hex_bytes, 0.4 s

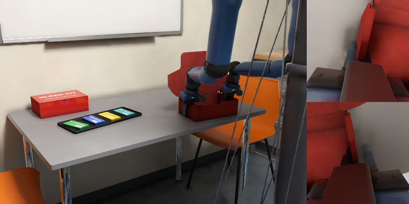R 396 496 1734, -8 93 36, 88 -11 46, 25. L 168 512 1616, -13 95 27, 90 0 44, 13. Base. Camera 1265, 0 27 96, 100 0 0

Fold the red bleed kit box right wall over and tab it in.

7A17DF904800800800C14800800800800800800FFF800800800
